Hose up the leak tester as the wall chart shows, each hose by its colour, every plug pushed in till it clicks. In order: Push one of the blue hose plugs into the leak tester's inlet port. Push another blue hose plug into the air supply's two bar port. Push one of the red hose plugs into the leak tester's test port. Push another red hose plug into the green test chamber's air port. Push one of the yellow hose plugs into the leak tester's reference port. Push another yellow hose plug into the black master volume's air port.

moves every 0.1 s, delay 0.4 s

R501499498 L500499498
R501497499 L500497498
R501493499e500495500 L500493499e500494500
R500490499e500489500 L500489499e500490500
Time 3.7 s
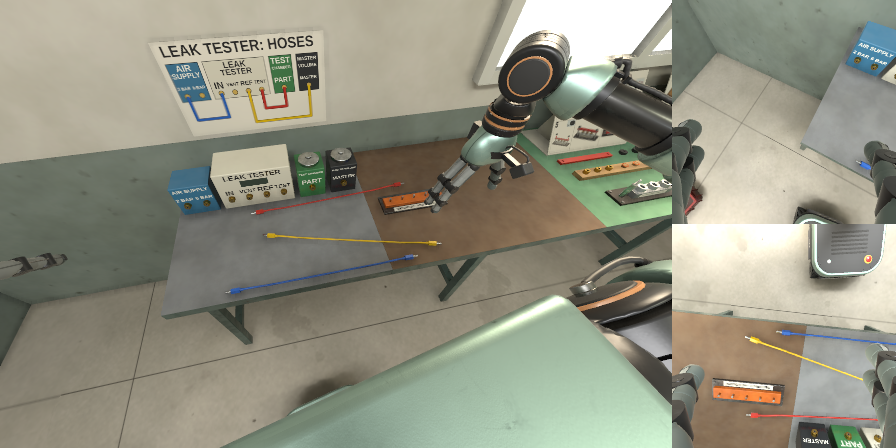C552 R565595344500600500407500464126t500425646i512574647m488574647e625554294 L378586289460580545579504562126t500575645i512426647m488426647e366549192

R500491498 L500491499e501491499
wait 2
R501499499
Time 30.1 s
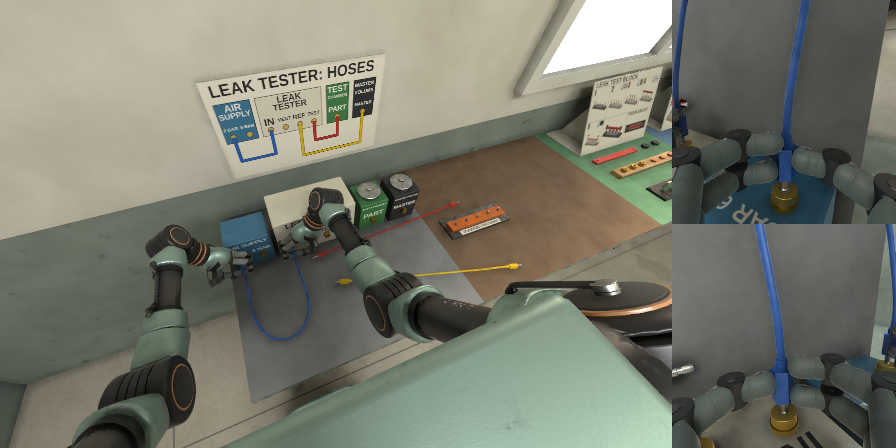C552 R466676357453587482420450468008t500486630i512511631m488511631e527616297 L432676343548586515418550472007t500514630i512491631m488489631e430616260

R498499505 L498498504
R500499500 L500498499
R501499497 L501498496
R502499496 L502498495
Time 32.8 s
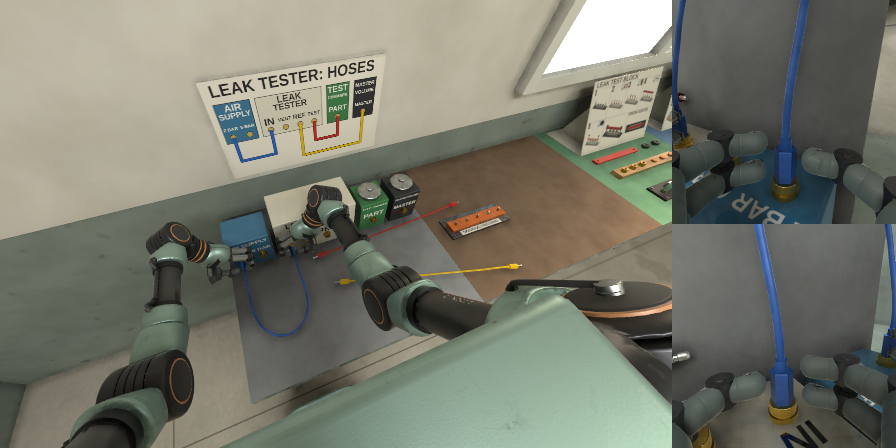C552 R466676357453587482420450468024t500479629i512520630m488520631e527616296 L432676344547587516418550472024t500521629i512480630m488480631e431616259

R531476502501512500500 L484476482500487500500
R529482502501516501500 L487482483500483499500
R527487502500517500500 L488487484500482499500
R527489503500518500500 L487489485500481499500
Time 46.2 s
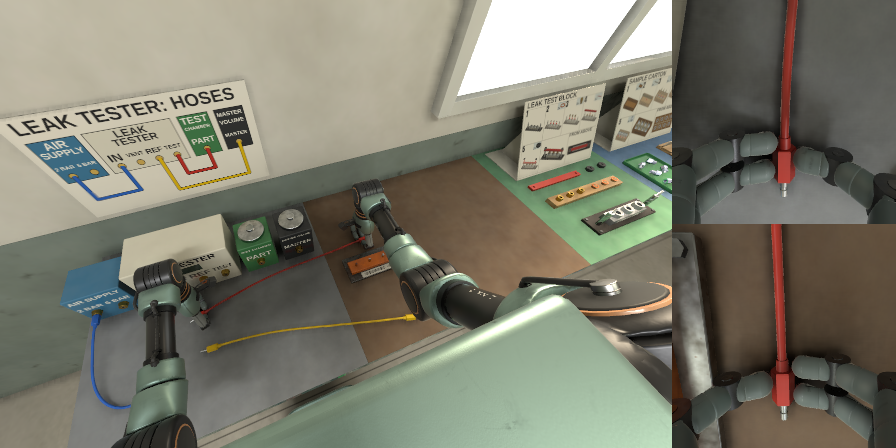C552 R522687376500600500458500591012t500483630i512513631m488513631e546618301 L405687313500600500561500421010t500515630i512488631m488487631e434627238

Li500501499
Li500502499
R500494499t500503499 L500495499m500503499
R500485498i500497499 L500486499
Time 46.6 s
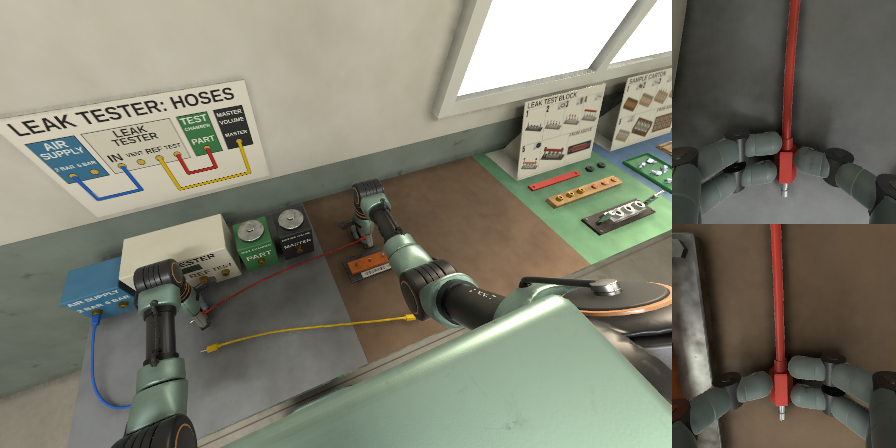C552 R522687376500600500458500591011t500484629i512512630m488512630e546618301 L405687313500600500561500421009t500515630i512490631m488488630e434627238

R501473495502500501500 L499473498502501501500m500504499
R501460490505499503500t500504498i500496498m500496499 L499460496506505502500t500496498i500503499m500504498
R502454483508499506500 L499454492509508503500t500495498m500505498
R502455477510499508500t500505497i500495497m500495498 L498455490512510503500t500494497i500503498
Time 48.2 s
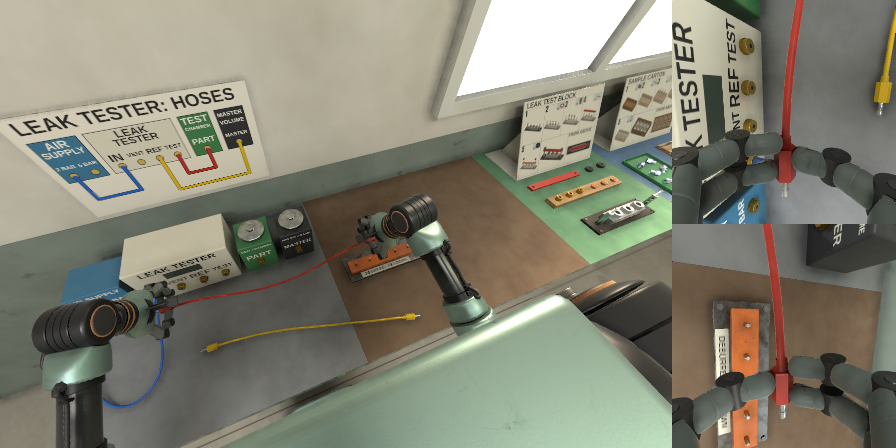C552 R522651353472589537460455580009t500485630i512511631m488511631e576628267 L402651306496589546525545414007t500514630i512491630m488488631e421628207

Lt500488493i500508496
Rt500512492i500489493m500490495 Lt500487492m500512493
hold
Rt500513492i500488493 Li500509494m500513492 B500501500
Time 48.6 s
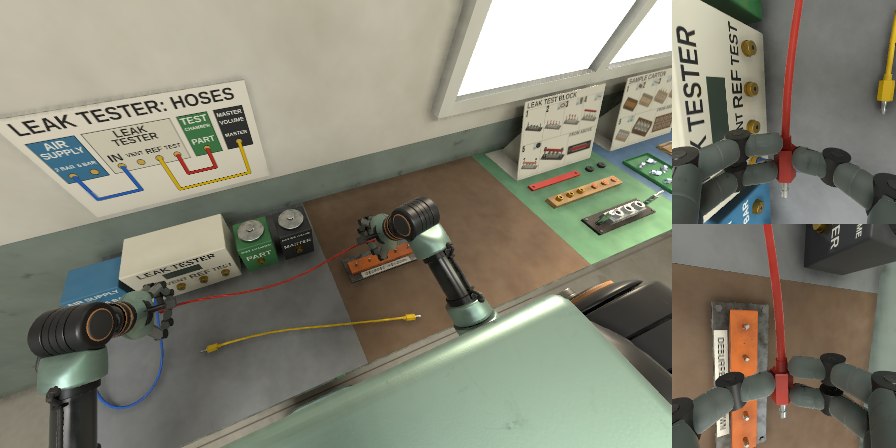C552 R522651352472589537460454580009t500485630i512511631m488511631e576628266 L402651305496589546525546414007t500514630i512491630m488488631e421628206

Rt500514491i500488492m500489494 Lt500486491i500510494 B497509500
B492523500
Lt500485490m500514491 B487537500
Rt500515490i500486491m500488493 B485545500
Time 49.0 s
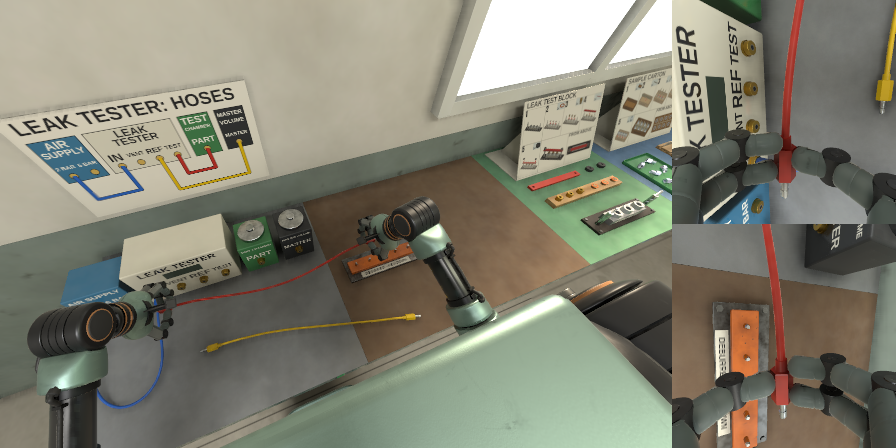C552 R522651352472589537460454580009t500485630i512511631m488511631e576628266 L402651305496589546525546414007t500514630i512491630m488488631e421628206

L495500495501500499500 B485543500
Lt500484489i500511493m500515490 B488534500
Rt500516489i500485490m500487493 L504499503 B494518500
hold
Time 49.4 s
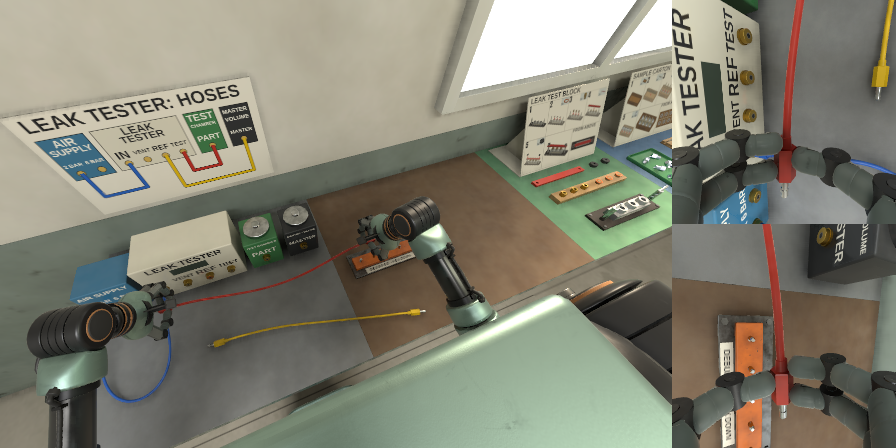C552 R521652351471589536460454580008t500485630i512511631m488511631e572628263 L401651304496589546524545414007t500514630i512491630m488488631e416627202

Rt500517488m500486492 Lt500483488i500512493m500517490
hold
Rt500518487i500484489m500485492 Lt500482487i500513492m500517489
hold
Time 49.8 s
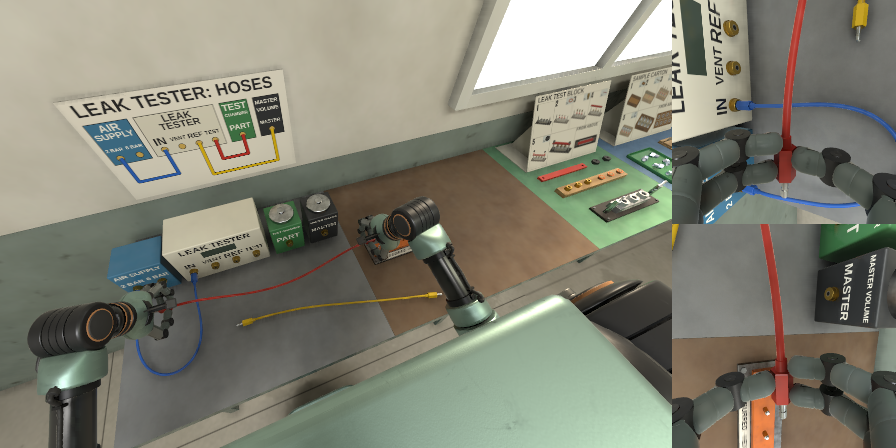C552 R524651353472589537460454579008t500485630i512511631m488511631e579628269 L403652307497588547525546415007t500514630i512491630m488488631e424628209

Lt500481486i500514492m500518488
Rt500519486i500483488m500484491
Lt500480485i500514491
hold
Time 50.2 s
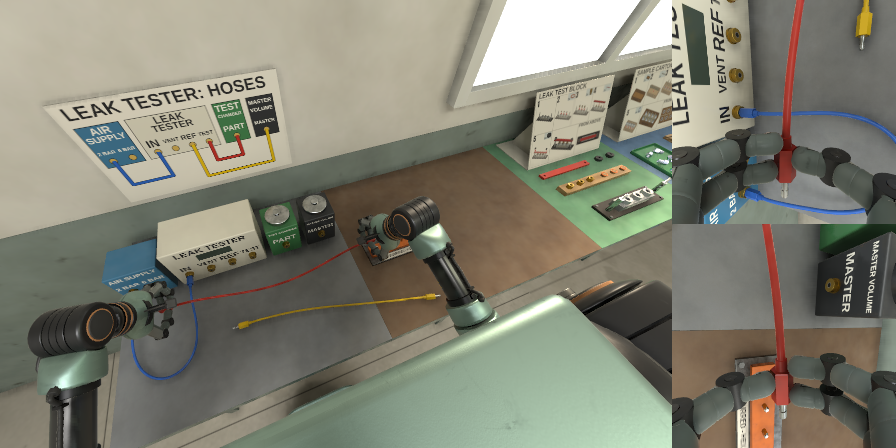C552 R522652352472589537460454580008t500485630i512511631m488511631e575628266 L402651305496589546525546415007t500514630i512491630m488488631e420628205

hold
hold
R491494498500497500500 L506494504500503500500
R482489499501494500500 L513489511500506500500
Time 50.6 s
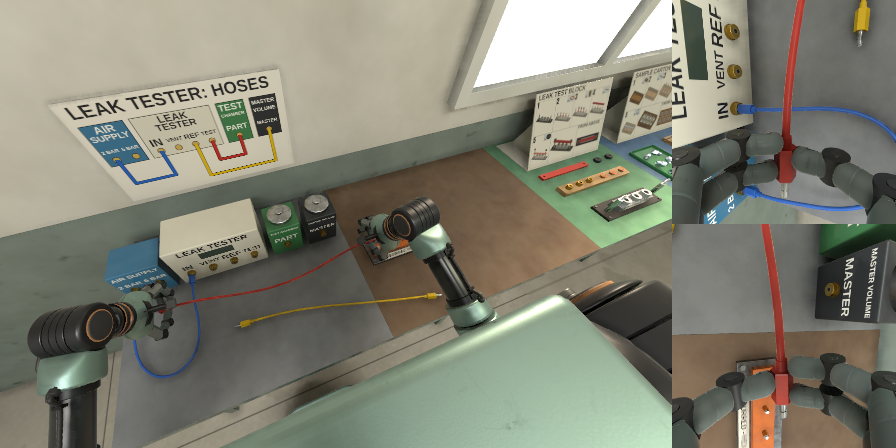C552 R522651352472589537460454580008t500485630i512511631m488511631e576628266 L402652306496589546525546415007t500514630i512491630m488488631e421628206

R476489500501489500500 L518489516500511500500
R473491499501485500500 L520491517500516501500
R471494498501482500500 L521494518500519501500m500519487
R472496498502482501500 L521497517500519500500
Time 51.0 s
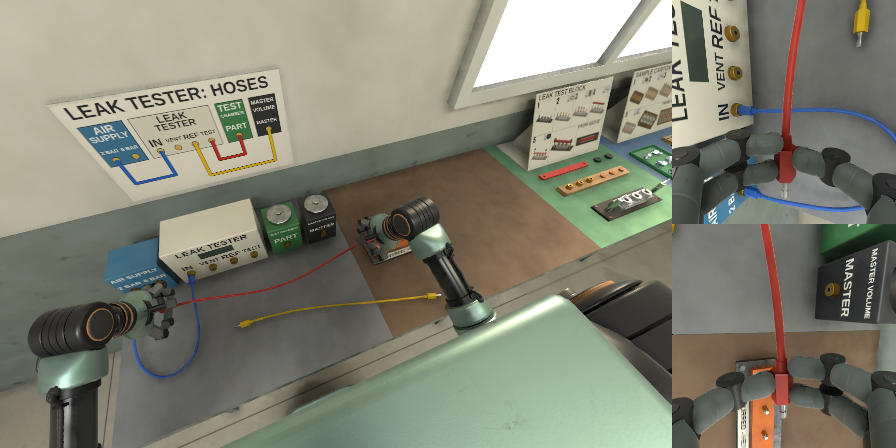C552 R520650352471589536458454578008t500485630i512511631m488511631e571629267 L404650307498589546522546414007t500514630i512491630m488488631e423629210

R473499498502482501500 L520499516501519500500
R474501499501482500500 L519501516501518501500
R474504499501482500500 L519503516500518501500
R475506499501482501500 L519505516500519501500
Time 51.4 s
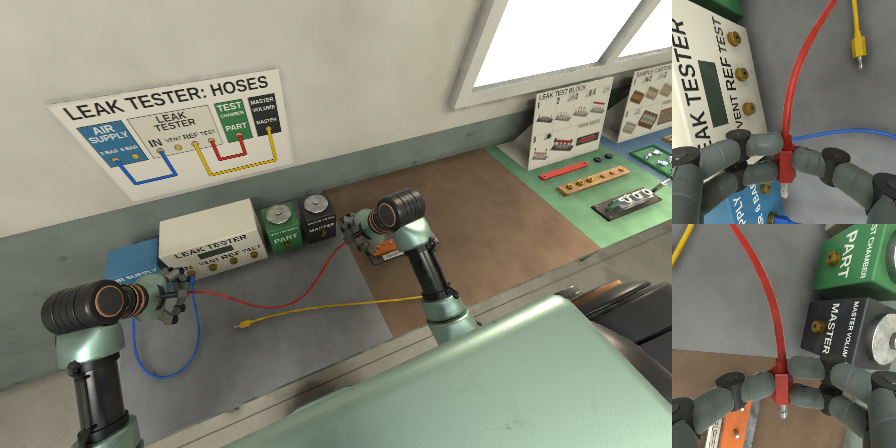C552 R508647352463588530442453566008t500485630i512511631m488511631e558630269 L412647315508589546501546411007t500514630i512491630m488488631e430630221

R476507499502482501500 L518507516500519500500
R476508499502482500500 L518508515500518500500
R476509499502482500500 L517510514500518501500
R477511498501482500500 L516511514501518501500
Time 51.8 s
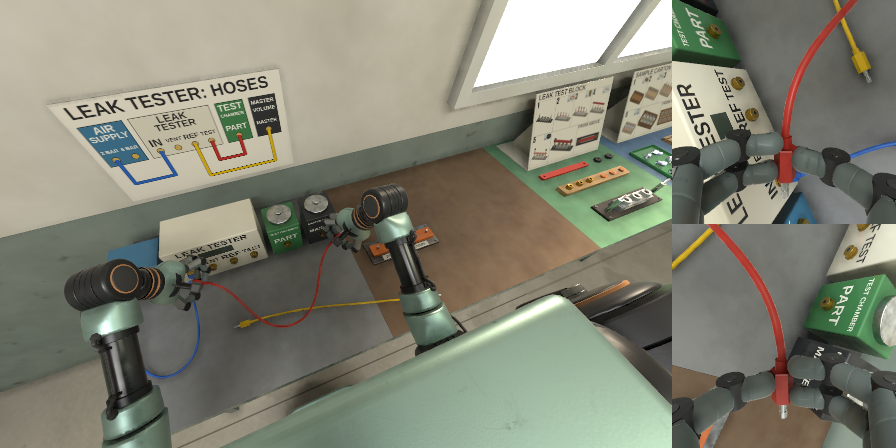C552 R497649352456587521427451548008t500485630i512511631m488511631e548630272 L421648322519589542477546414007t500514630i512491630m488489631e436629230

R477513499501482501500 L516513515501519501500
R478514500502483501500t500520485i500482487 L516514514500518501500
R479516500502483500500 L516515514500518500500
R479517499502482500500 L515517514500518500500
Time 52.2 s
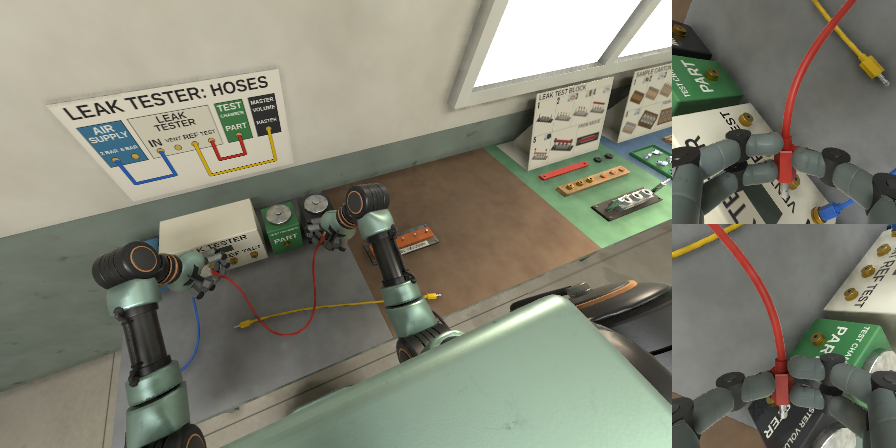C552 R486653351451587511417450525008t500485630i512511631m488511631e540628275 L428653328529589536454546424007t500514630i512491630m488489631e440627239

R480519500502482500500 L514520513500519501500
R481521500501483500500 L513521513501518501500
R483524500501482500500 L512524512501518501500
R485526501502483501500 L511525511500517501500
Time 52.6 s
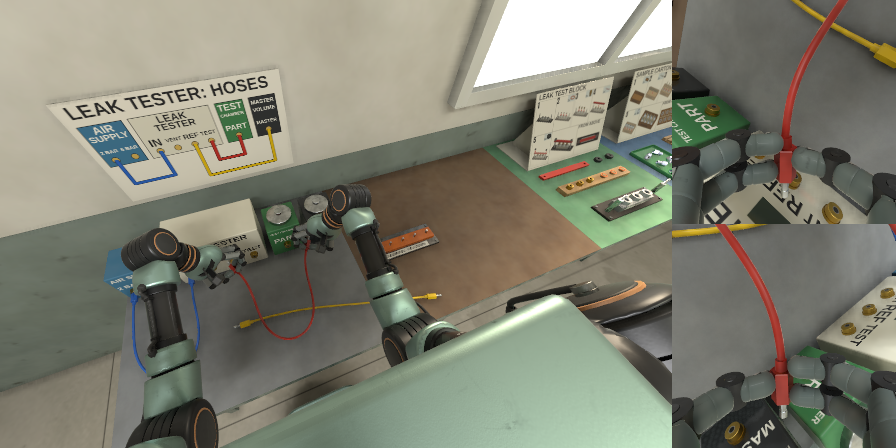C552 R477660351450587499413450502008t500485630i512511631m488511631e534625280 L435660335537589527434545440007t500514630i512491630m488489631e441624247

R489523501502486501500 L508522508500514501500
R493517501501490500500 L505517505501510501500i500514492
R496509500 L502510501501506500500
L501502500500502500500
